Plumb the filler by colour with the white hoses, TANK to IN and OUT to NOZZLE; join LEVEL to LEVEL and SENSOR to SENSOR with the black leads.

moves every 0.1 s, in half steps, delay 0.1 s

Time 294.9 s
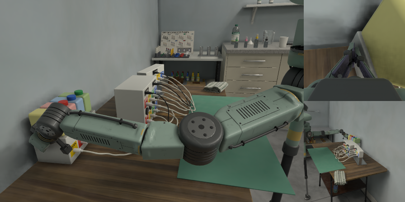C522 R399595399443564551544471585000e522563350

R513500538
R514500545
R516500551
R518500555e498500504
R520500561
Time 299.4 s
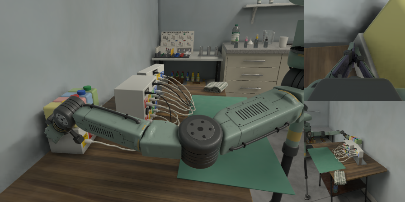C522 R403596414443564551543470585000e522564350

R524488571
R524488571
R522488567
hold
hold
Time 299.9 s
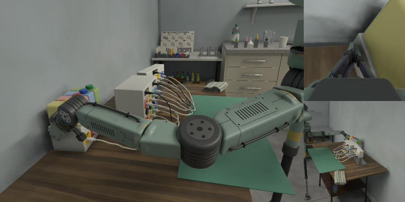C522 R404596418443564551543470585000e522564350

hold
hold
hold
hold
hold
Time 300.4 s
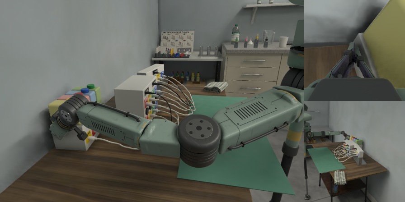C522 R405596420444564552544469584000e522565351

hold
hold
hold
R515486541
R518486547
R520486555
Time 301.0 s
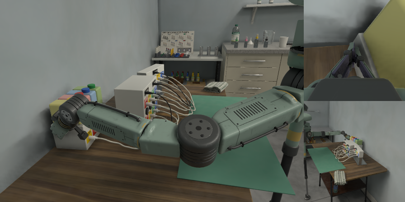C522 R405596421444564553544469584000e522565351

R522486559
R522486561
R524486565
R526486569
R528486571e496496512
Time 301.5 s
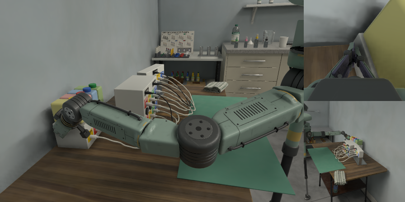C522 R406596423443564552543470585000e522565351

R527486575e493498516
R529486577
R531486579
R533488579
R533486581
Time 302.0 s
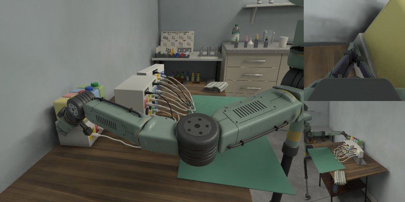C522 R407596426442564550542471586000e522564352

R535486583
R533486583
R535488579
R537486575
hold
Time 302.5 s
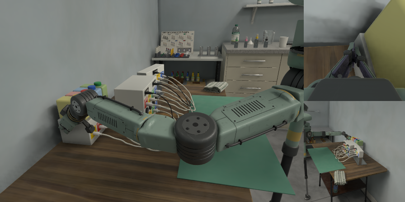C522 R408596430441564550541471586000e521564353

hold
hold
hold
hold
R532486551
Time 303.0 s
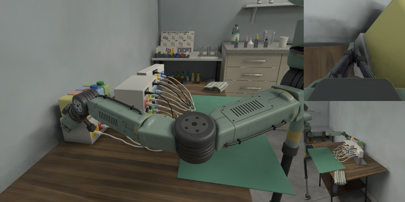C522 R408596433442563551542470586000e521564354

R529488543
R523490533
R519492521
R514496512
R510498502
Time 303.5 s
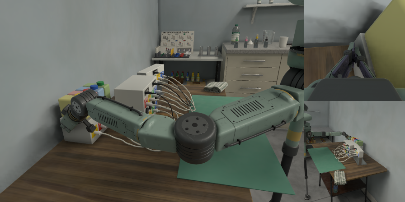C522 R408596433443563553544469584000e521565354

R506500494
R506504486502506496500e502502494
R507508480500506494500e502496492
R521514483500508490500
R534516489498512488500
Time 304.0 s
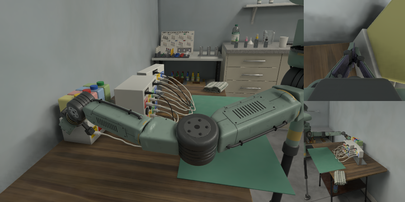C522 R410598429448564557547466581000e522566353

R540518493496514488500
R538518495498512488500
R526512503498508492500
R512504510498504496500
R505498516
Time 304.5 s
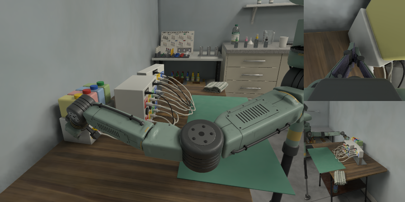C522 R418602428460569560551463577000e523568350

R504498514
R505496516
R505494520
R507494526
R509492530
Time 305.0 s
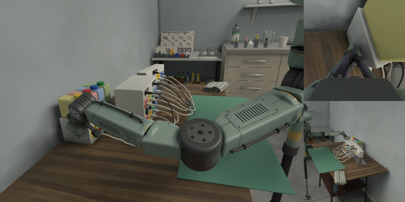C522 R419601429459570559550464578000e523567350

R511490536
R513490542e494496512
R512490548e494494514
R514490555
R516490561
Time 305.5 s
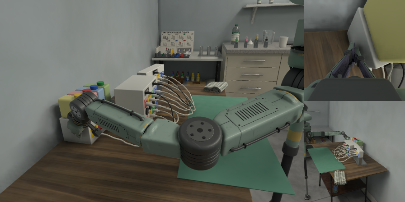C522 R419601430458571556549465580000e522565351

R520490563
R524490563
R528490565
R530490567
R530490569
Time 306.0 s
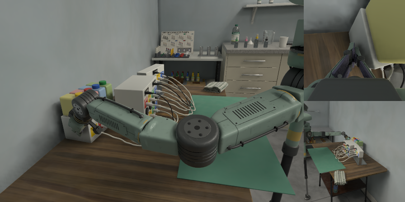C522 R418601433457571555548466581000e522565352

R532490571
R533490575
R533490575
hold
hold
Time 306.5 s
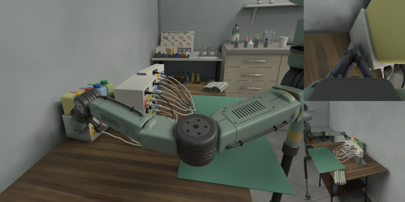C522 R418601436456571555548467581000e522565353

hold
R526490547
R523492535
R517492523
R514494512
R510494502
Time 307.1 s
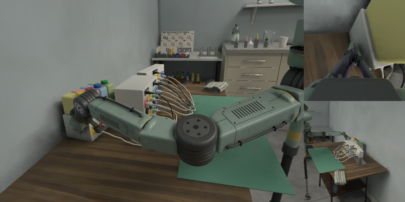C522 R418601436457571557549466580000e522566354

R506496492e502500494
R501494482
R493488472500504498500
R489464468490506498500
R491436472480510497500
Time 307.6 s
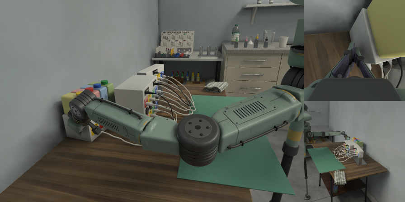C522 R418600432460570559552463577000e522565353

R495420478470514497500
R499428484466516497500
R502436490466518497500
R504444494466518497500
R504450498466516497500
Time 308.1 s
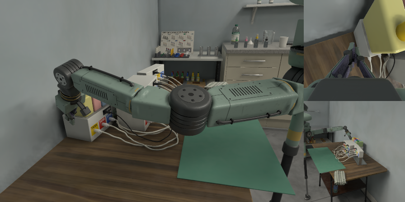C522 R417581425470586542562484577000e516544365

R504456500468516497500
R504466500474512497500
R502478500482506497500
R500490498
R500498500498502500500
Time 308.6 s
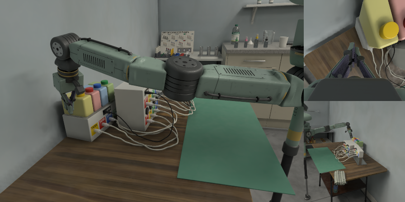C522 R418571425476594525570498572000e515534378

hold
hold
R500500500
hold
R512500496498496498532e503494480
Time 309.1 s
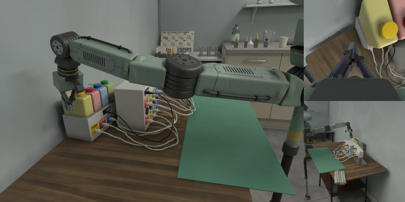C522 R418571425476594525570499571000e515534379

R532500491498488492500
R557500484496482488500
R577502483497476484500
R588508491497474480500
R590518507497474480500e510498452
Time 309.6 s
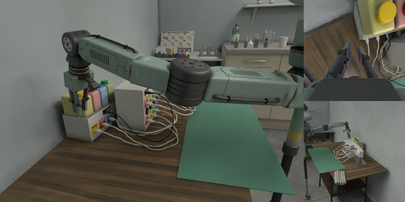C522 R432572422481596519558495581025e517533366

R587530525495476480500
R583536539497478482500
R580540547497480484500
R578540549497480484500
R578540549497480484500e496512508
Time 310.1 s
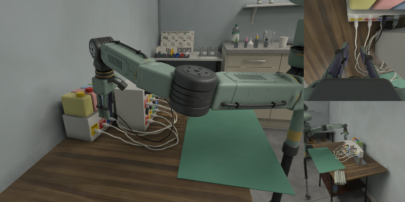C522 R456581432494599512537491592032e519537358

R576540547497482484500e496512510
R565534536498484488500e498512504
R549526524500490490500
R532516511500494494500
R512508502
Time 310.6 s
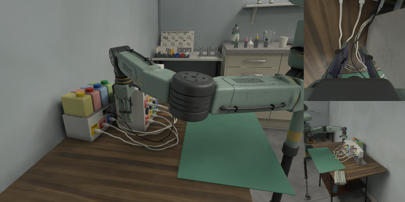C522 R471589440502599510525490596032e518540358

R502502500
hold
R500500500
R502510502500500500506
R506528504
R510544506
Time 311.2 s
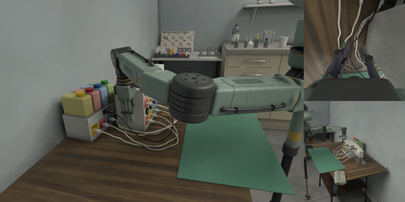C522 R472591440502599510524489597033e518541358

R508550506
R506552506
R504552506e500518500
R502550504e500518504
R502542504
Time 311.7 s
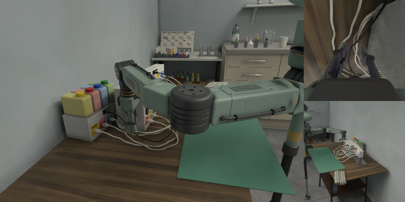C522 R474604442502599510524490597038e518547358

R502536504500500500500
R500530504
R500518502
hold
R500510500500500498469
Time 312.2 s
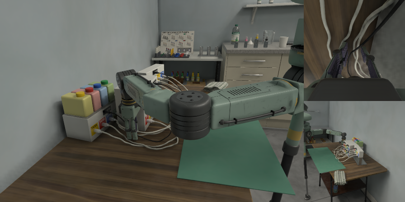C522 R474612443502599510524490597038e518551358

hold
hold
hold
hold
hold
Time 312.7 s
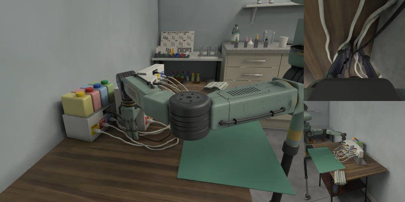C522 R474613443502600510524490597016e518552359

hold
hold
hold
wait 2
R498500498
R494498496
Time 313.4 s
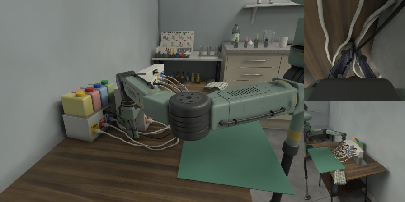C522 R474613443503599510524490597007e518552359

R492496494
R492496492
R490498494
R488498496
R490498498
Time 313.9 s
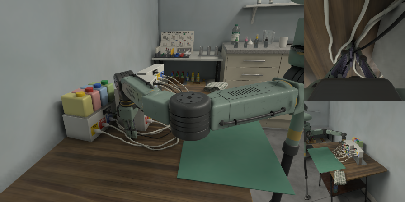C522 R472612441503599510524490597007e518552358

R488498498
R488498498
R488500498
R488500500
R486500500
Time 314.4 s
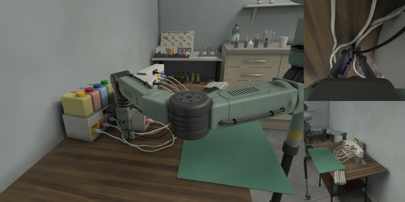C522 R469612440503599510524490597007e518552359

R486498500
R488498500
R488500502
R486500502
R486498502e498490506
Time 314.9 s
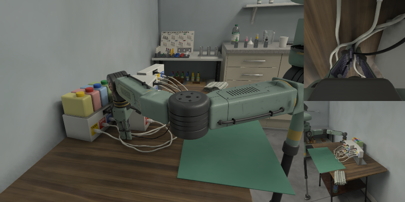C522 R466612439503599510523490597007e518552360

R486498502
R486498502
R486498502
R486498502
R486498502
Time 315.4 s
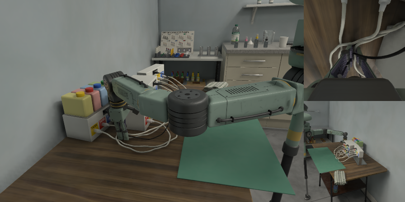C522 R463612438503599510523490597007e517551361

R486500502
R486500504
R486498504
R488498502
R490498502
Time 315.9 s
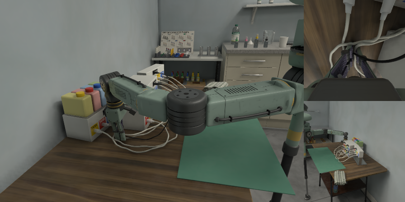C522 R460612438503599510523490597007e517551363

hold
hold
hold
R500500500500500500500
hold
hold
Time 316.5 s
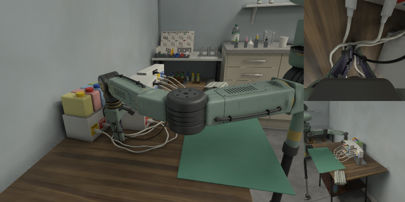C522 R459612437503599510523490597007e517551363

hold
R500500500
hold
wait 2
R498500500500500500513
hold
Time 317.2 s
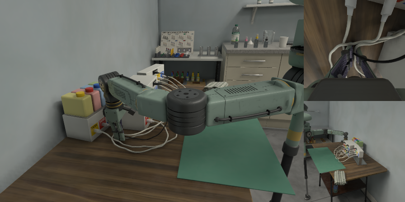C522 R460612437503599510523490597008e517551363

hold
hold
R498498500
R496478500500500502500
R494456498
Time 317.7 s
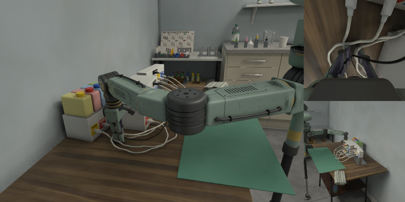C522 R459611437503599510523490597020e517551363

R494440496
R494434492
R496432486500500500500e502460494
R497430482500500500497
R497436480500500500508
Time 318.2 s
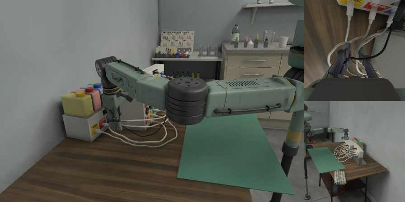C522 R459596437503599510524489596022e517544363

R497444480
R497460482
hold
hold
hold
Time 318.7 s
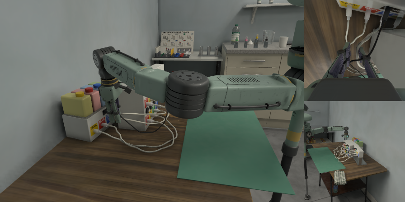C522 R458589437503599511525488596022e517540363

hold
hold
R497486482498498502540
R500502486498498502540
R504520494498498502539
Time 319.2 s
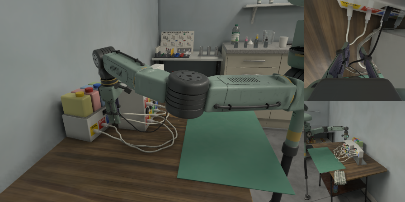C522 R458589436503599511525489596032e517540363

R506534504
R506542514e498518504
R505546516e498516506
R507544516
R508540514
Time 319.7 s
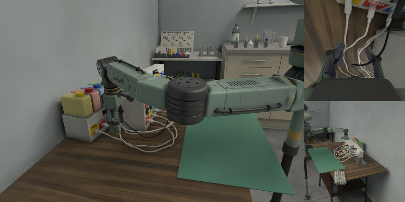C522 R460599438502599510524490596067e517544363

R506534512
R504522508
hold
R500500500
hold
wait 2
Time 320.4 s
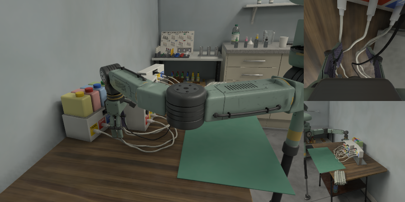C522 R460605440502599510524490596067e516548364

hold
R502478498
R504454496
R504442494e502464494
R502442494
R502450496
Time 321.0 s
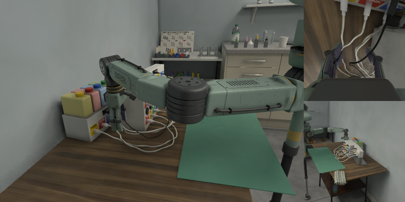C522 R461596440502599510525490596066e517544363

R504458496502500498460
R512472498510500500460
R520486503518502501460
R530490505526502501460
R536488507532504499460
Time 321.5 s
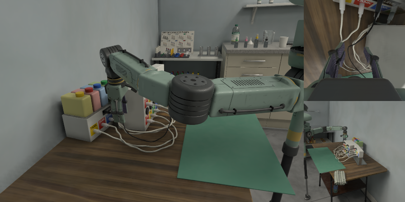C522 R465587440502598519525481595050e518541359

R538490509534504499460
R536496511532504501463e524546445
R525514517522502501500e517540467
R513532522512502498500e506532492
R507546526e500526506
